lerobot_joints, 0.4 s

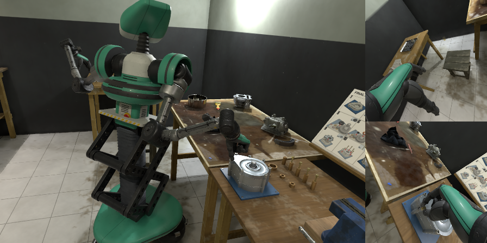R joints -31 -2 109 115 84 -104 -59, -37 -546 101, 3 0 -100, 97 -24 3, 0, tips 7 39 124, 23 53 125, 6 45 70, -10 41 62, -21 41 55. L joints 5 50 79 90 59 -115 -44, 241 677 226, 0 0 -100, -100 0 0, 96, tips 15 12 123, 21 -106 124, 4 -106 125, -13 -107 122, -28 -104 102. Torso joints 200. Base. Camera -838 -746 581, 81 44 -39, 50 -86 6
{"right_j1.pos": -30.9, "right_j2.pos": -2.0, "right_j3.pos": 108.9, "right_j4.pos": 115.1, "right_j5.pos": 84.4, "right_j6.pos": -103.6, "right_j7.pos": -59.1, "right_grip.pos": 0, "right_thumb_x.pos": 7.4, "right_thumb_y.pos": 39.5, "right_thumb_z.pos": 124.2, "right_index_x.pos": 22.9, "right_index_y.pos": 53.2, "right_index_z.pos": 125.2, "right_middle_x.pos": 6.3, "right_middle_y.pos": 45.3, "right_middle_z.pos": 69.9, "right_ring_x.pos": -10.2, "right_ring_y.pos": 40.9, "right_ring_z.pos": 61.9, "right_little_x.pos": -21.4, "right_little_y.pos": 40.9, "right_little_z.pos": 55.2, "left_j1.pos": 4.9, "left_j2.pos": 50.0, "left_j3.pos": 78.9, "left_j4.pos": 90.1, "left_j5.pos": 58.7, "left_j6.pos": -115.1, "left_j7.pos": -43.7, "left_grip.pos": 100, "left_thumb_x.pos": 15.0, "left_thumb_y.pos": 12.0, "left_thumb_z.pos": 123.1, "left_index_x.pos": 21.1, "left_index_y.pos": -105.7, "left_index_z.pos": 124.2, "left_middle_x.pos": 4.0, "left_middle_y.pos": -106.2, "left_middle_z.pos": 125.3, "left_ring_x.pos": -12.6, "left_ring_y.pos": -106.9, "left_ring_z.pos": 121.5, "left_little_x.pos": -28.1, "left_little_y.pos": -104.4, "left_little_z.pos": 102.2, "t1.pos": 200.3, "forward.pos": 0.0, "left.pos": 0.0, "turn_left.pos": 0.0}

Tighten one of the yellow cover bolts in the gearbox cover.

{"right_j1.pos": -30.9, "right_j2.pos": -2.0, "right_j3.pos": 108.9, "right_j4.pos": 115.1, "right_j5.pos": 84.4, "right_j6.pos": -103.6, "right_j7.pos": -59.1, "right_grip.pos": 0, "right_thumb_x.pos": 16.8, "right_thumb_y.pos": 44.7, "right_thumb_z.pos": 122.2, "right_index_x.pos": 19.8, "right_index_y.pos": 48.4, "right_index_z.pos": 122.2, "right_middle_x.pos": 6.3, "right_middle_y.pos": 45.2, "right_middle_z.pos": 69.0, "right_ring_x.pos": -10.3, "right_ring_y.pos": 40.8, "right_ring_z.pos": 62.0, "right_little_x.pos": -21.0, "right_little_y.pos": 40.9, "right_little_z.pos": 55.2, "left_j1.pos": 4.9, "left_j2.pos": 50.0, "left_j3.pos": 78.9, "left_j4.pos": 90.2, "left_j5.pos": 58.7, "left_j6.pos": -115.1, "left_j7.pos": -43.7, "left_grip.pos": 100, "left_thumb_x.pos": 15.0, "left_thumb_y.pos": 11.9, "left_thumb_z.pos": 123.1, "left_index_x.pos": 21.1, "left_index_y.pos": -105.6, "left_index_z.pos": 124.3, "left_middle_x.pos": 4.0, "left_middle_y.pos": -106.2, "left_middle_z.pos": 125.3, "left_ring_x.pos": -12.6, "left_ring_y.pos": -106.9, "left_ring_z.pos": 121.5, "left_little_x.pos": -28.1, "left_little_y.pos": -104.4, "left_little_z.pos": 102.2, "t1.pos": 200.2, "forward.pos": 0.1, "left.pos": 0.0, "turn_left.pos": 0.0}
